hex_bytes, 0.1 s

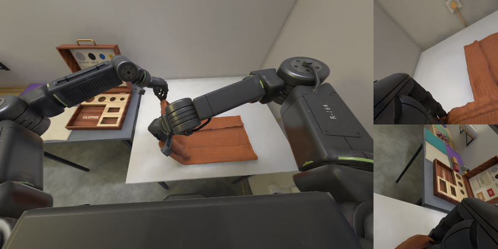R -91 409 210, 5 100 1, -88 4 47, 1, tips 13 29 106, 17 43 106, 4 41 107, -10 38 102, -23 75 92. L -108 409 422, 5 100 0, -82 4 -57, 4, tips 12 -28 106, 17 -44 106, 3 -45 107, -11 -38 102, -24 -40 92. Base. Head -3 56. Camera 1436, 0 83 55, 100 0 0

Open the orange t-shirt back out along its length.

83F864855800800800FFF8008008008008008008008008008008008008008008007C485F855800800800FFF800800800800800800800800800800800800800800800800800800800800
